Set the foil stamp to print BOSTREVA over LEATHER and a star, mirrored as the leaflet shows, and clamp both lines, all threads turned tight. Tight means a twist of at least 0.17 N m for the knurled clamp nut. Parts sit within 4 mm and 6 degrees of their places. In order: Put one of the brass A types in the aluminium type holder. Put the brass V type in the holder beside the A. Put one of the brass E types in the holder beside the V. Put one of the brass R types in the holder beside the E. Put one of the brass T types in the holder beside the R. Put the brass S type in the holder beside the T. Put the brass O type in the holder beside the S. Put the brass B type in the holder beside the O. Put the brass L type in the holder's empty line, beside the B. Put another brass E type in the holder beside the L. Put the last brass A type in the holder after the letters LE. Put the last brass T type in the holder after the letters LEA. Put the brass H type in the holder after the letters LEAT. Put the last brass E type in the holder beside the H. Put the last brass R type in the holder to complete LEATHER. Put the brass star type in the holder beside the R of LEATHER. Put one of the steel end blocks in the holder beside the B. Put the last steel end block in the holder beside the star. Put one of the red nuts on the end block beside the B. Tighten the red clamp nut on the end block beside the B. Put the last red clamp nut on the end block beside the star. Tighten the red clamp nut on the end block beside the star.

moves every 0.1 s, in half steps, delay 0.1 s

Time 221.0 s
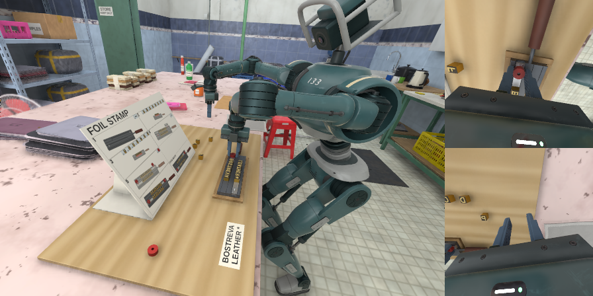C529 R489594508500600500492500600032e546531556 L519610434500600500590500457023e523530363

L498500499499616502500
L498500499499616502500
L498500499499616502500
L498500499499616502500
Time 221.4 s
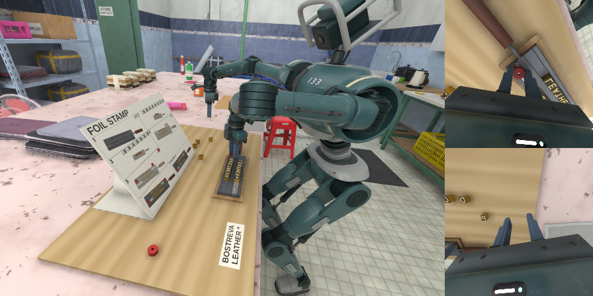C529 R489594508500600500492500600032e546531556 L519610434500600500525500403023e522530363

L498500499499616502500
L498500499499616502500
L500500500499616502500e500498504
L501500498499616502490
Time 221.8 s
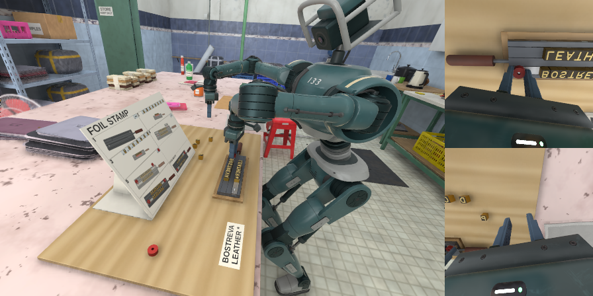C529 R489594508500600500492500600032e546531556 L519610434500600500442500419023e522531363

L501500498497612501500
L501500498497592501500
L501500498497566501500
L499500497497536501500
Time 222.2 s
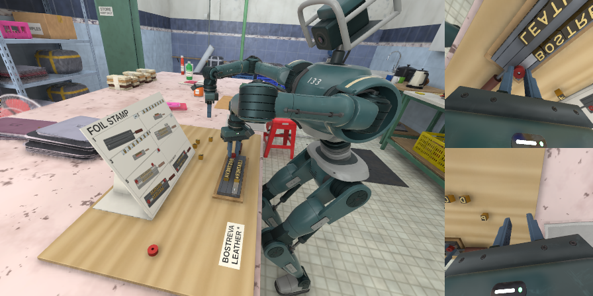C529 R489594508500600500492500600032e546531556 L519610434500600500403500474022e522531363

hold
hold
L499500497499498502510
L499500497499498502509
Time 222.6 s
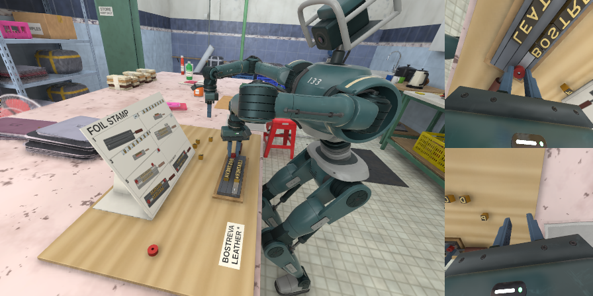C529 R489594508500600500492500600032e546531556 L519610434500600500402500479028e523531363

L502500501500500500500
hold
L500500500500494500500
L500500500500460500500
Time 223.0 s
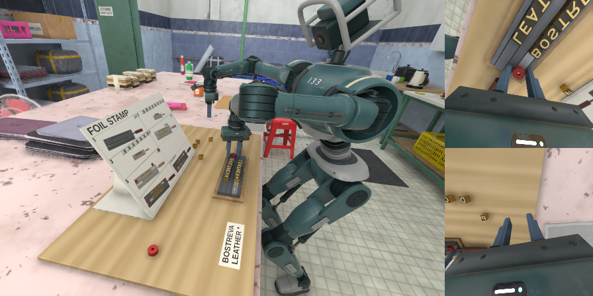C529 R489594508500600500492500600032e546531556 L519610434500600500403500477031e523531363

L500500500500422500500e500496504
L500500500501398498500
L500500500501386498500
L500500500501382498500e500496504
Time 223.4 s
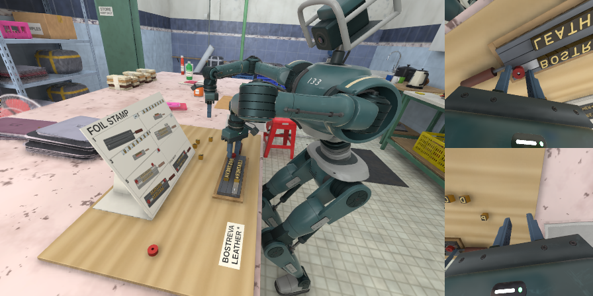C529 R489594508500600500492500600032e546531556 L519610434500600500450500413031e523531363

L500500500500384500500
L500500500500384500500
L500500500502382501500
L500500500502382501500e501492498
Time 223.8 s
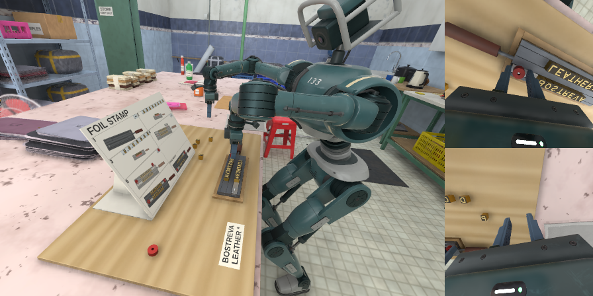C529 R489594508500600500492500600032e546531556 L519610434499600500535500406031e522531363

L500500500501382498500
L500500500501382498500
L500500500501382498500
L501500498500384500500e500496500
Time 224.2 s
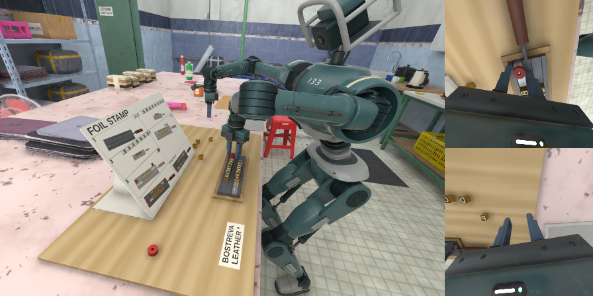C529 R489594508500600500492500600032e546531556 L519610434500600500591500458031e523530363

L500500500500382500500
L500500500502382501500
L500500500502384501500e501494503
L500500500500384500500
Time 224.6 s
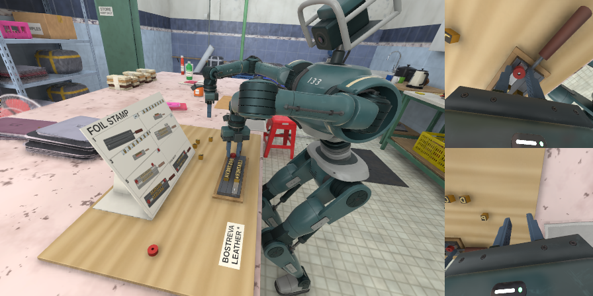C529 R489594508500600500492500600032e546531556 L519610434499600500585501553031e523529364

L500500500501382498500
L500500500503382499500e501494503
L500500500502384501500
L500500500500392500500
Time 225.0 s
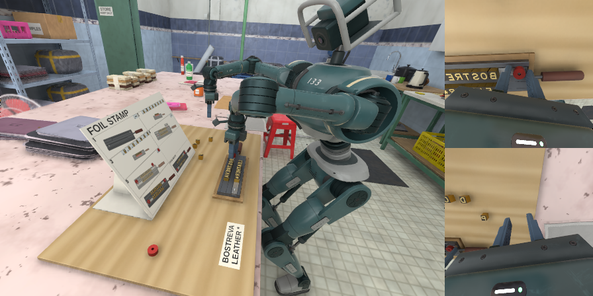C529 R489594508500600500492500600032e546531556 L519610434499600500523500597031e523528364

L500500500501406498484
L500500500501444498500
L500500500500480500500
hold
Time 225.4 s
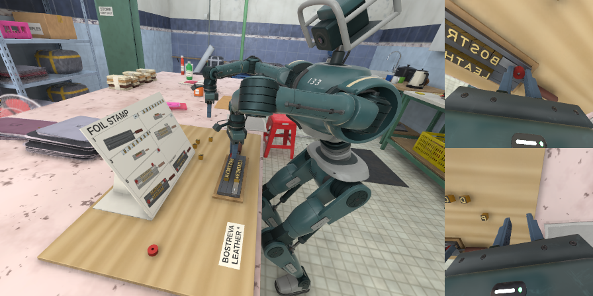C529 R489594508500600500492500600032e546531556 L519610434500600500478500598023e523528364

hold
hold
L500500500500532500490
L500500500499566502500
L500500500499592502500
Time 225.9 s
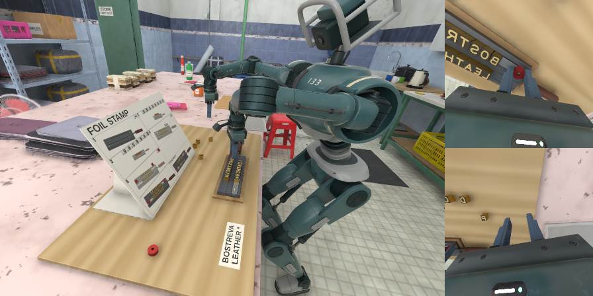C529 R489594508500600500492500600032e546531556 L519610434500600500495500600022e523528364

L500500500497608501500e500496500
L500500500497616501500
L500500500497618501500
L500500500499618502500
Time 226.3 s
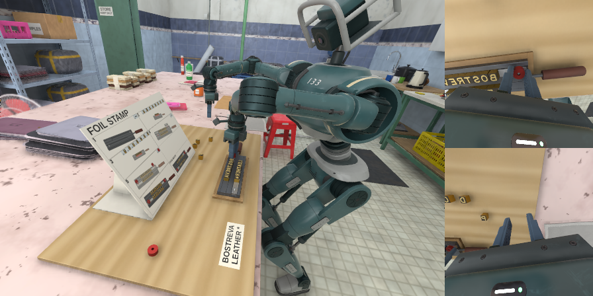C529 R489594508500600500492500600032e546531556 L519610434500600500576500565022e523529364

L500500500499618502500
L500500500499616502500
L498500499499616502500
L498500499499618502500e500496504
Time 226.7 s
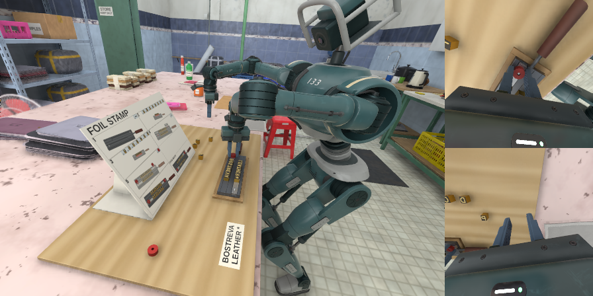C529 R489594508500600500492500600032e546531556 L519610434501600500600500493022e523530363

L498500499499614502500
L498500499499600502500
L498500499499582502500
L498500499501566503500
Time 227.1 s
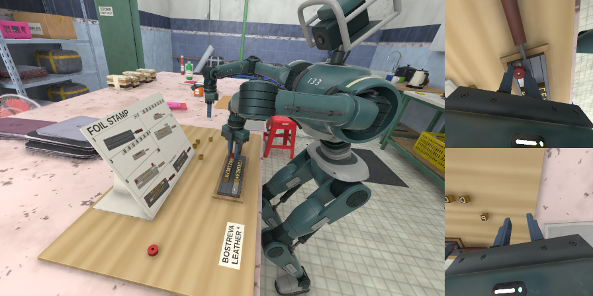C529 R489594508500600500492500600032e546531556 L519610434501600500565499424022e522530363

L498500499501558503500
L498500499499554502500
L498500499499552502500
L498500499499552502500
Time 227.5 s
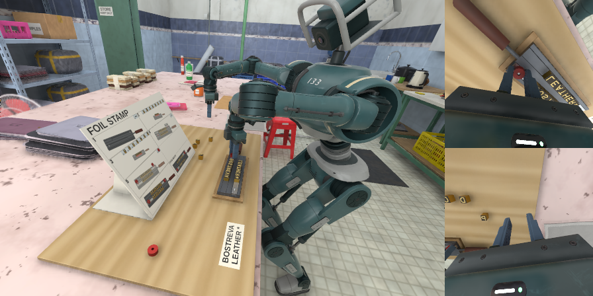C529 R489594508500600500492500600032e546531556 L519610434501600500522500403022e522531363

L498500499499554502500
L498500499499554502500
L498500499499554502500
L500500500500556500500
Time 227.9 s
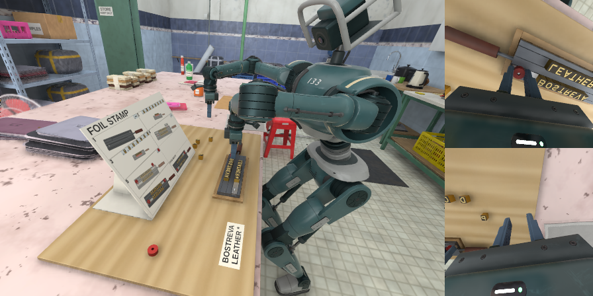C529 R489594508500600500492500600032e546531556 L519610434500600500489500401023e522531363

L503500499500556500500
L501500498500554500500e501492498
L501500498500554500500
L500500500497554501500
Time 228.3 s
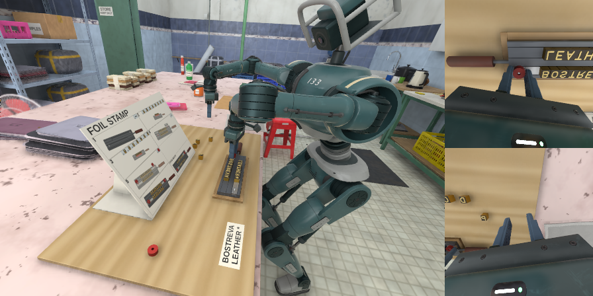C529 R489594508500600500492500600032e546531556 L519610434500600501451500413024e523530363

L500500500497548501500
L500500500500530500500
hold
hold
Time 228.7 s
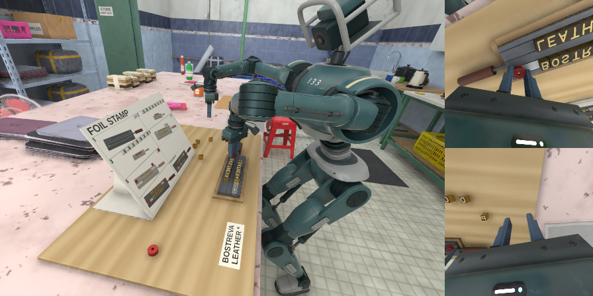C529 R489594508500600500492500600032e546531556 L519610434500600500429500430023e523531363

L501500498500502500510
L501500498500502500509
hold
hold
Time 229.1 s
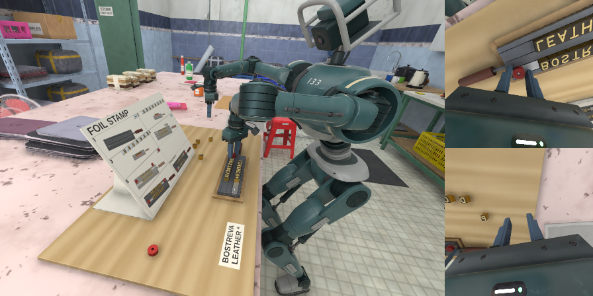C529 R489594508500600500492500600032e546531556 L519610434500600500428500430031e523531363

L499498502
L499488502
L499476497
L493460484500494500500
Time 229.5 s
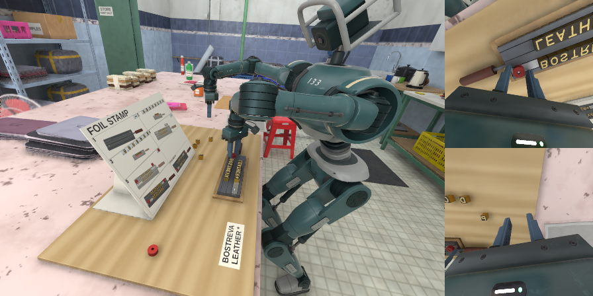C529 R489594508500600500492500600032e546531556 L519606433500600500428500430031e523529362

L482452467500486500507
L471462442500464500500
L463478424500442500500
L458490416500420500500
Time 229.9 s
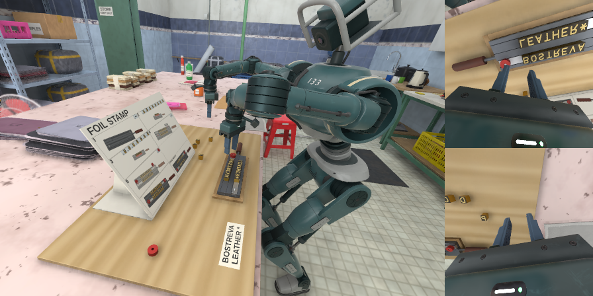C529 R489594508500600500492500600032e546531556 L513599422499600500448500414038e527525351

L456494415501404498500e530490434
L457498414501398498500e531492442
L457500414500398500500e532492447
L457502414500398500500
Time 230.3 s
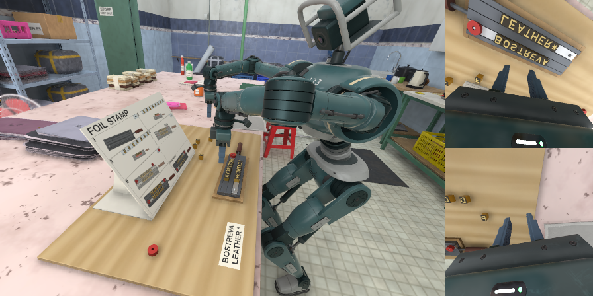C529 R489594508500600500492500600032e546531556 L504599404500600500521500402038e534523338

L456502415500398500500
L459504415500398500500
L457504414500396500500
L457504414500398500500e523500472
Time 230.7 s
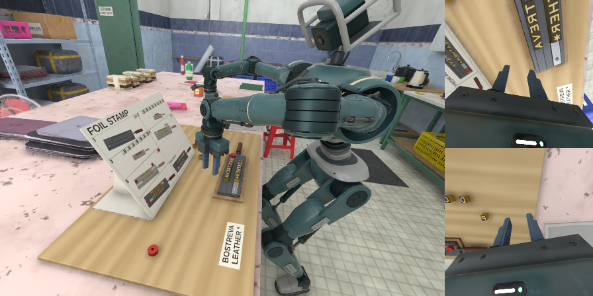C529 R489594508500600500492500600032e546531556 L493599382500600500589500454038e540525328

L457504414500398500500e519498479
L456502415500398500500e518502480
L459504415500398500500e513506485
L457504414500396500500e508504491
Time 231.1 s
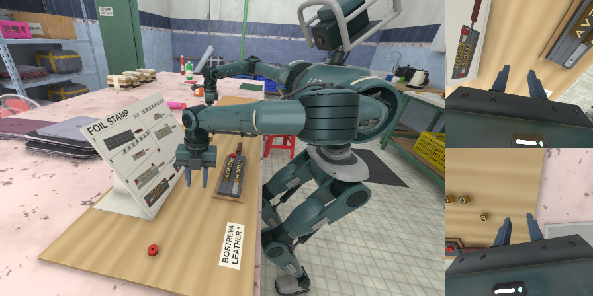C529 R489594508500600500492500600032e546531556 L485600366500600500598500520038e544525324

L457504414499396502500
L456502415499398502500
L459504415500398500500
L459504415500398500500
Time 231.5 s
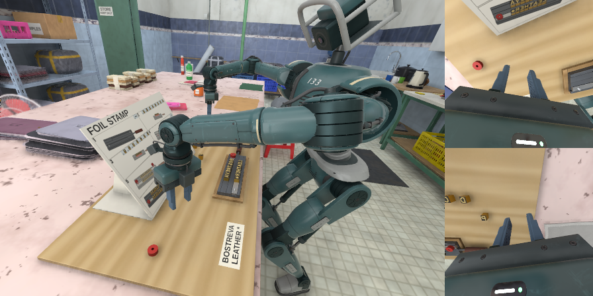C529 R489594508500600500492500600032e546531556 L475601347500600501555499584038e544527323

L458502416499400502500
L459502422499406502500
L464502429499414502500
L474502448497438501500
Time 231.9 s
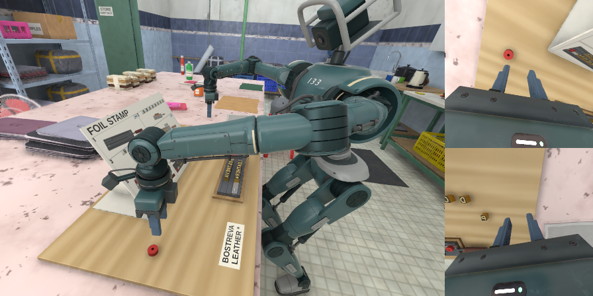C529 R489594508500600500492500600032e546531556 L467602330500600501486499599038e540531327

L484500468498462499500
L492500486500482500500
hold
hold
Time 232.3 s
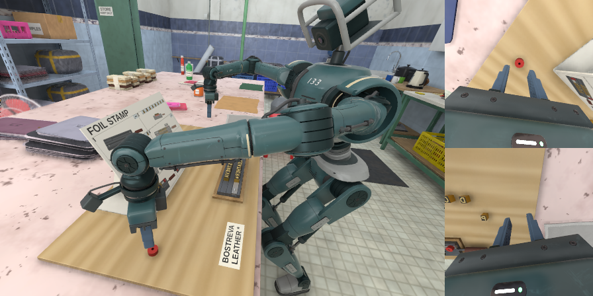C529 R489594508500600500492500600032e546531556 L465602326500600500468500595038e538532329

hold
L501524503e501502503
L502548505499502502500
L502558505
L501554503
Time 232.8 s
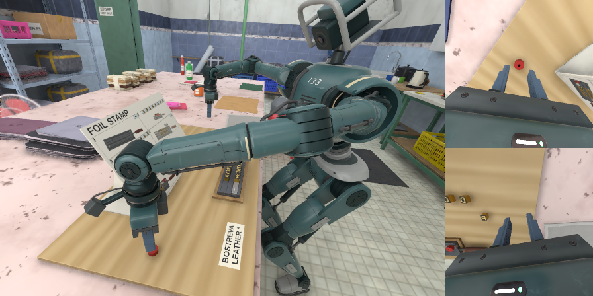C529 R489594508500600500492500600032e546531556 L465608327500600500469500595038e538535330

L500536500
L500518500
L500506500
hold
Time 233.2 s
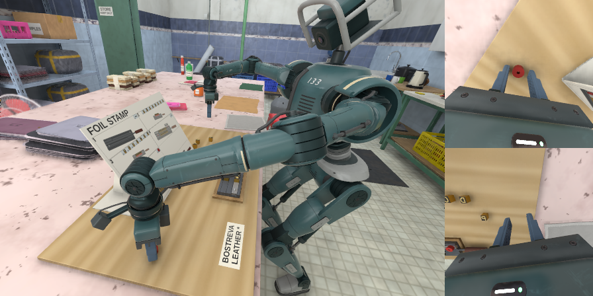C529 R489594508500600500492500600032e546531556 L465615327500600500469500595038e537538330

hold
L500500500500500500477
hold
hold
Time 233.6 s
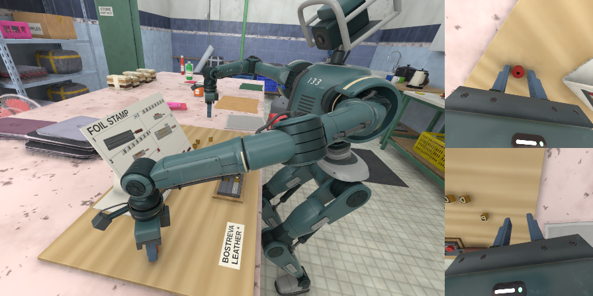C529 R489594508500600500492500600032e546531556 L465615327499600500469500595025e537538330

hold
hold
hold
hold
L500500500500500500490
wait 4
L500486500
L503468502
